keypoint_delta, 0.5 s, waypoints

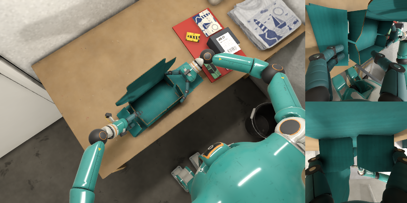R 96 1070 347, -72 44 -54, 60 0 -80, 126, tips 0 -85 139, 12 82 141, -12 86 138. L -82 1031 181, 54 71 44, 55 -70 45, 65, tips 0 45 145, 12 -38 147, -12 -36 147. Base. Camera 1112, 0 97 25, 100 0 0

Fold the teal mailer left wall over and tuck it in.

R500502499499500501498500500t500518508i500479508m500492504 L494499495505494504496505497t500500500i500494499m500488499 B500500500
